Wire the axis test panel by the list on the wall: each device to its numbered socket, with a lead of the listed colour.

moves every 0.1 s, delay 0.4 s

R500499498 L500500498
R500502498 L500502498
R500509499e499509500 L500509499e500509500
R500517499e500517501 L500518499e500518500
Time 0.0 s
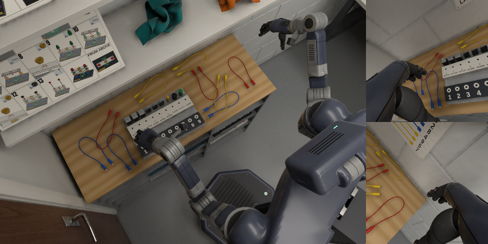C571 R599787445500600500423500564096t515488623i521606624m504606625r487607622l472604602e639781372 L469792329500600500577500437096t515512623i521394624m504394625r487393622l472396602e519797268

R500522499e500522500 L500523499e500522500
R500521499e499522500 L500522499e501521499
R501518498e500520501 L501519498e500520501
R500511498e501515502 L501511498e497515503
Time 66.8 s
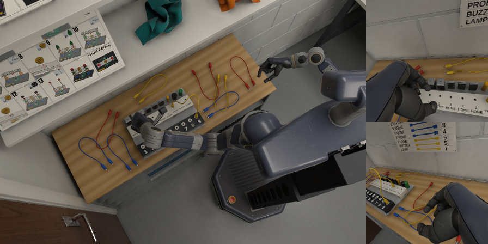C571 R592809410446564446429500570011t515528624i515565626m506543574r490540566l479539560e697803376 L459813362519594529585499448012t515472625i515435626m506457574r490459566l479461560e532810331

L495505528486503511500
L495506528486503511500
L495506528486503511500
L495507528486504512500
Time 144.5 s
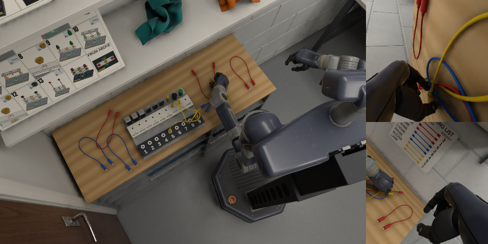C571 R619792416472594519422466553012t515528624i515566626m506544574r490540566l479539560e731746380 L541858429455571555423501436012t515472625i515434625m506457574r490460566l479461560e569816315

Lt500494500i501507500
Lt500494499i501507499
Lt500498499i501507499
Lt501492498i502511497m500500499r500500499l500500499
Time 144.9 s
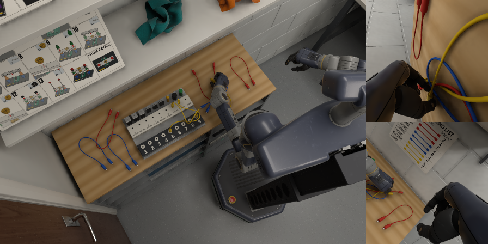C571 R619792416472594519422466553012t515528624i515566626m506544574r490540566l479539560e731746380 L541857429455571555423501436005t515467625i515436626m506457574r490460566l479461560e569816315

Lt502486496i503517495m500500497r500500497l500500498
Lt502480493i504522492l501500497
Lm500500497r500500497
Lm500500497r500500497l501500497
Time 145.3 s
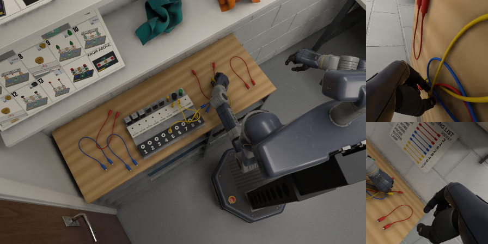C571 R619792416472594519422466553012t515528624i515566626m506544574r490540566l479539560e731746380 L542857429455571555423501436002t515464625i515438627m506457574r490460566l479461560e569816315

Lm500500497
Lm500500497r500500497l500500497
hold
Lm500500497r500500497l500500498
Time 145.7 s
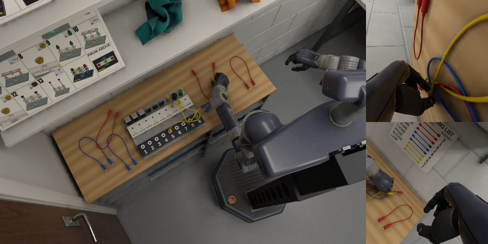C571 R619792416472594519422466553012t515528624i515566626m506544574r490540566l479539560e731746380 L541857429455570555423501436000t515462624i516439627m506457571r490460563l480461557e569816315

hold
L499494498m500500497r499499498l500499498
L499483498500499499500
R496504504 L499469499500499496500t502485494i502519493m500499498
R491512512499501500500 L499458499500498492500t501490497i501514496m500499498r500499499l500499499
R487518520496503500500 L498450500501498489500t501491497i501513496
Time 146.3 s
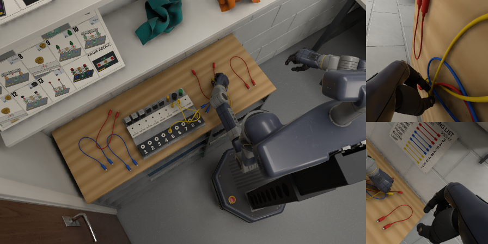C571 R619792416472594519422466553012t515528624i515566626m506544574r490540566l479539560e731746380 L541857429455570555423501436000t515462624i516439627m506456566r491460558l479461553e569816315

R485522525493506501500e481522527 L498447500502497486500i502513496m500499499r500498499
R484522526492508501500 L497446499502497485500t502488496i503514495l500499500
R485522524492509502500 L497445499503497484500t502485495i503516494
R485520523491509503500 L498446499504497483500t502483494i503517494e467498509
